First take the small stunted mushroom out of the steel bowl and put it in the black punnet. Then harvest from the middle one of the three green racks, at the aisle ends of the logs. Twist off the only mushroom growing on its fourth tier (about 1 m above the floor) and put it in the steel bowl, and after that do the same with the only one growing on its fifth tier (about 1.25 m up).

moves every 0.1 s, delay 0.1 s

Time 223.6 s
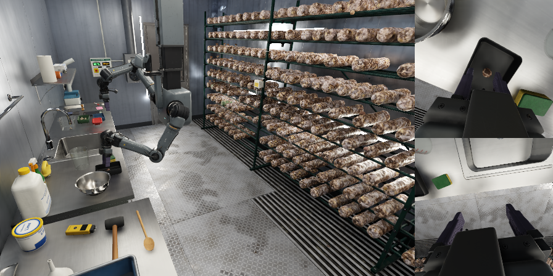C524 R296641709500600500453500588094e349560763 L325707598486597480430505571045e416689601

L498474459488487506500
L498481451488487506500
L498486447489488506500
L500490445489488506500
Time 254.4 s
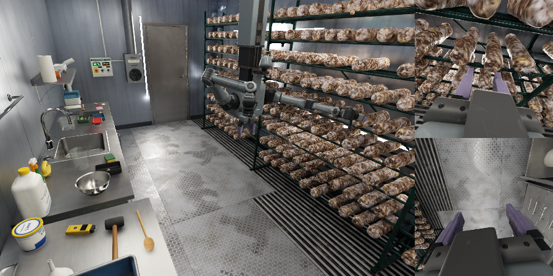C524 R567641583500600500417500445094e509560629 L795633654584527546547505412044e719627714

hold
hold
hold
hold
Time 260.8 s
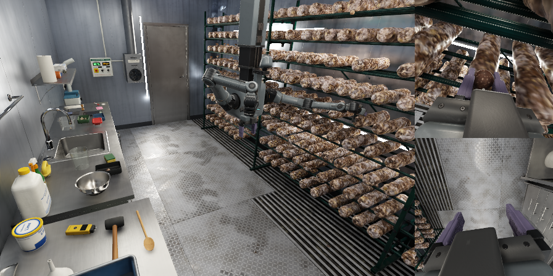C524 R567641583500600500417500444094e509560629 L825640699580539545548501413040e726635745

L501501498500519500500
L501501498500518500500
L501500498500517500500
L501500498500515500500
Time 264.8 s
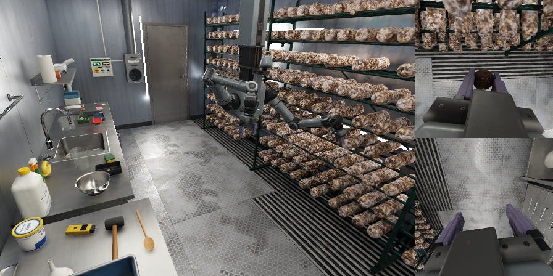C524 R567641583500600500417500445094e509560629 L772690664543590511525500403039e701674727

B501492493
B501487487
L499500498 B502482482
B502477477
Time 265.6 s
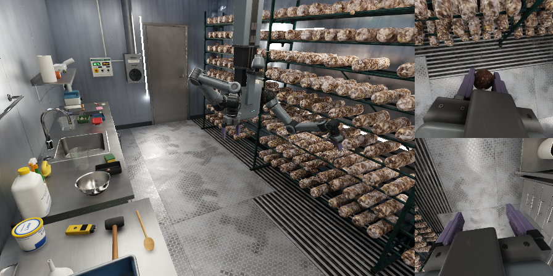C524 R533641575500600500410500456094e481560629 L747690628544590505511500401039e684674700

B503454454
B503450450
B503446447
B503442444
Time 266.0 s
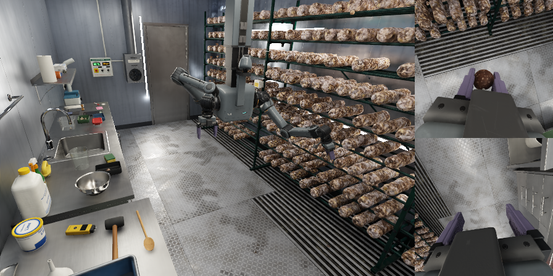C524 R492641572500600500405500470094e449560634 L712690592544590499496500400039e661674673

B503439441
B503437437
B503435435
B503432433
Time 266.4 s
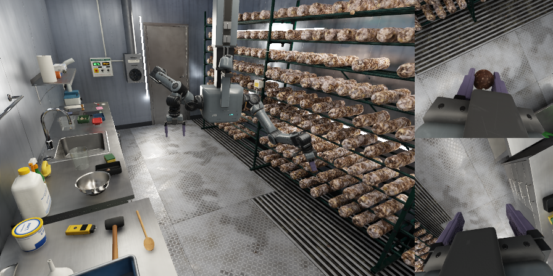C524 R441641578500600500401500489094e411560646 L661690555543590490477500403039e627674644

B503430432
B503429430
B503428429
B502427428
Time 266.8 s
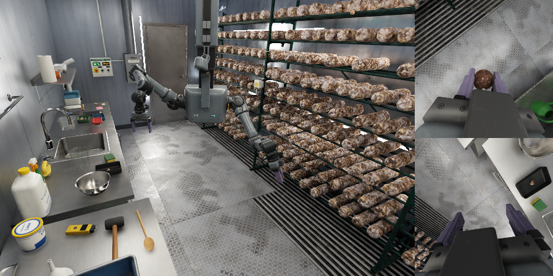C524 R386641595500600500401500511094e372560668 L596690526540590481457500410039e582674620

B502427428
B503427428
B503428429
B503428429
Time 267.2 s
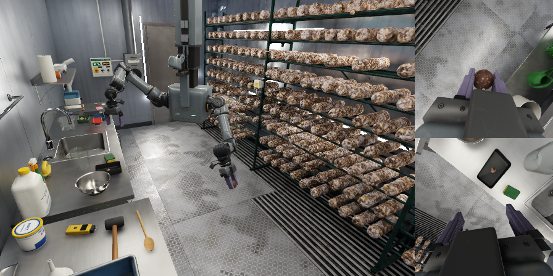C524 R335641625500600500405500532094e337560700 L524690511535590473438500422039e531674606

B503430431
B503432433
B503434435
B503435436
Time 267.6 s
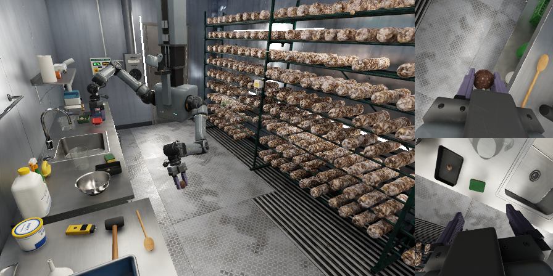C524 R294641663500600500414500551094e311560736 L455690512528590466423500436039e482674603

B503438439
B503442442
B503446446
B503449450
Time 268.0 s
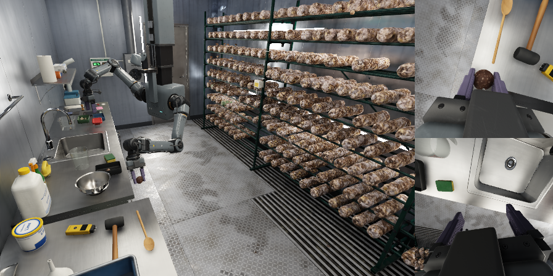C524 R266641702500600500425500566094e296560770 L397690524522590462413500451039e440674609

B503452454
B503456457
B502461461
B502466466
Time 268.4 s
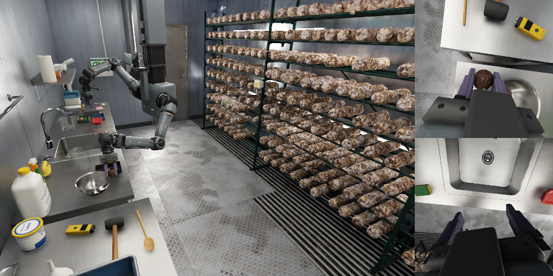C524 R249641734500600500435500576094e288560798 L355690541516590459407500463039e409674619

B502471471
B502476476
B502480480
B502485485
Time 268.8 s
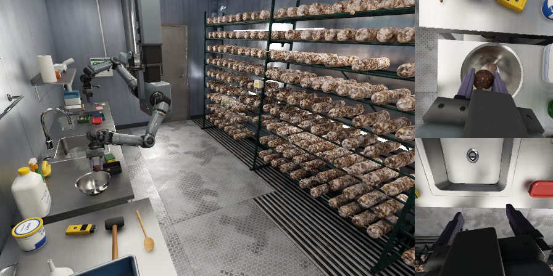C524 R242641753500600500441500580094e286560814 L333690552513590458404500471039e393674626

B501491491
B500496496
hold
hold
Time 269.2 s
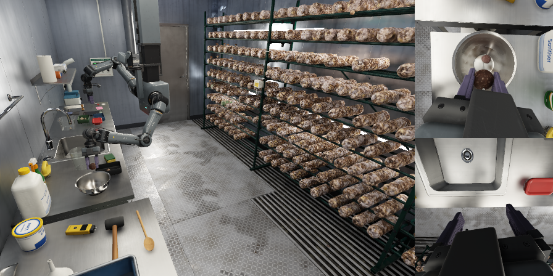C524 R241641758500600500442500582094e286560817 L328690555512590458404500473039e389674628

hold
hold
L500506500502500501500
L500514499504500501500
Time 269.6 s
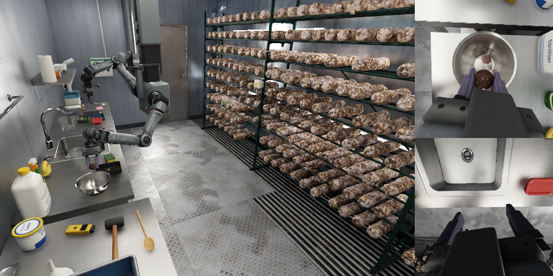C524 R241641758500600500442500581094e286560817 L328691555512590459404500473039e389675628

L500525499507501502500
L499534498510501503500
L499541498512501503500
L499544497512501503500
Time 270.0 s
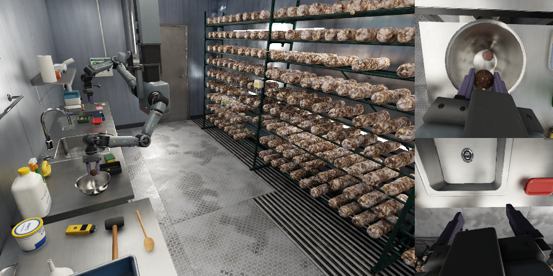C524 R241641758500600500442500581094e286560817 L328705554508596472404500474039e385676632

L500541497510501502500
L501535497507501502500
L500526497
L501518497
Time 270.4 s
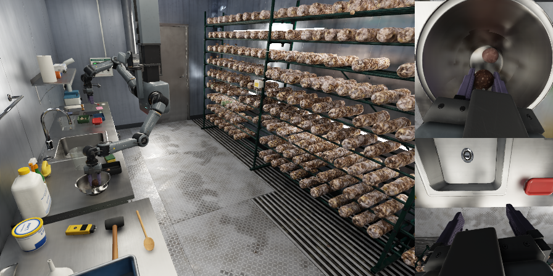C524 R241641758500600500442500581094e286560817 L328721553504598483403500475039e382675633

L501511498500500500500
L501507498
hold
hold
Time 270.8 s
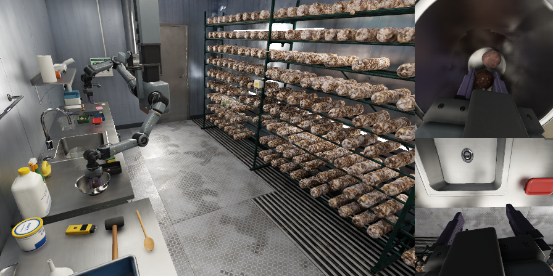C524 R241641758500600500442500581094e286560817 L328724552504598483403500475039e382675632

hold
L500500500500500500512
hold
hold
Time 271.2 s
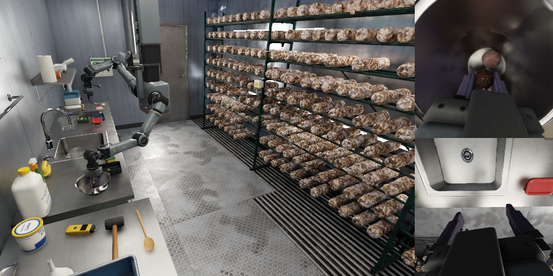C524 R241641758500600500442500581094e286560817 L328724552504598483403500475039e382675632

hold
hold
hold
L500498500
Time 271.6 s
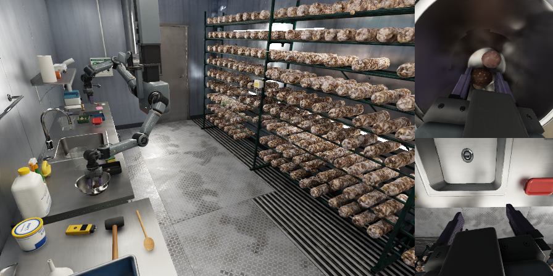C524 R241641758500600500442500581094e286560817 L328724552504598483403500475051e382675632

L500494500
L500487500
L499479501499500500500
L499470502497500499500
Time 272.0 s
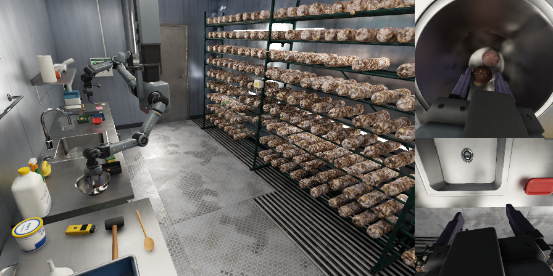C524 R241641758500600500442500581094e286560817 L328719552504598482403500475051e382675632

L499463505496499499500
L498457506494499498500
L496454508492500498500
L496457508492500498500
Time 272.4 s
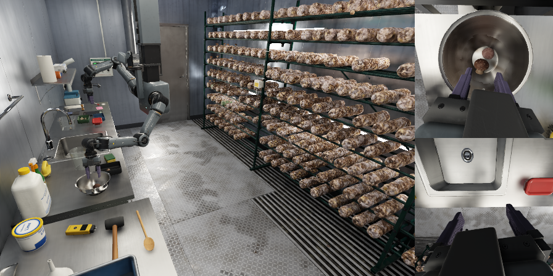C524 R241641758500600500442500581094e286560817 L327700555507596473403500474051e383675631

L498464507493500498500
L498472505494500498500
L498481504496500499500
L499489502
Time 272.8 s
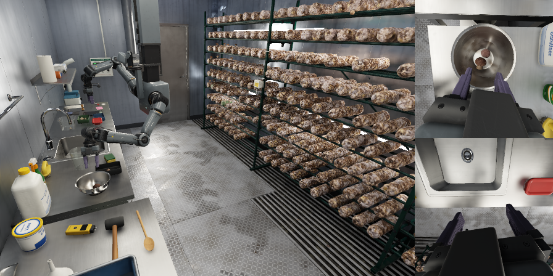C524 R241641758500600500442500581094e286560817 L326687557509593464403500474051e385673629

hold
hold
hold
hold
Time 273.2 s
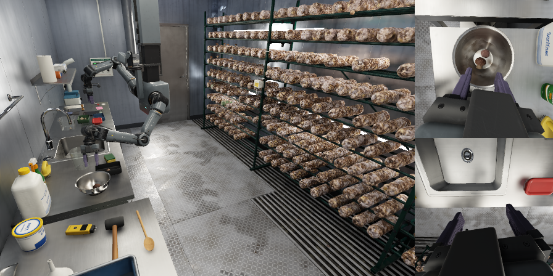C524 R241641758500600500442500581094e286560817 L326686557509593464403500474051e385673629

hold
hold
hold
hold
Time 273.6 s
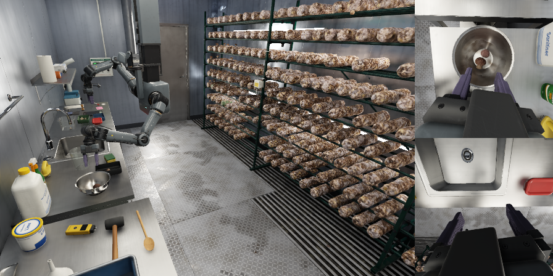C524 R241641758500600500442500581094e286560817 L326686557509593464403500474051e385673629

hold
hold
hold
hold
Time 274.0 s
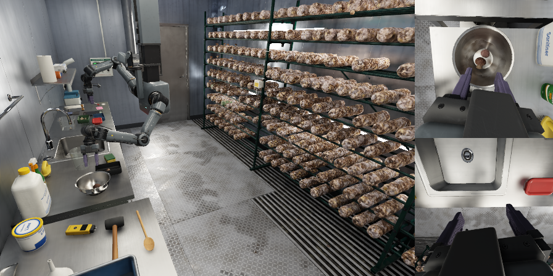C524 R241641758500600500442500581094e286560817 L326686557509593464403500474051e385673629

hold
hold
hold
hold
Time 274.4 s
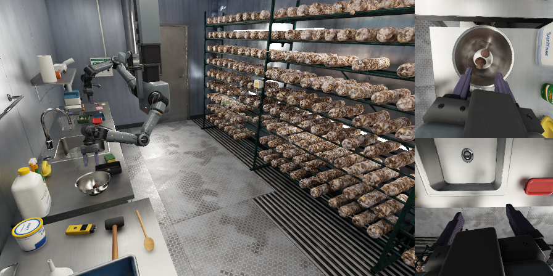C524 R241641758500600500442500581094e286560817 L326686557509593464403500474051e385673629

done
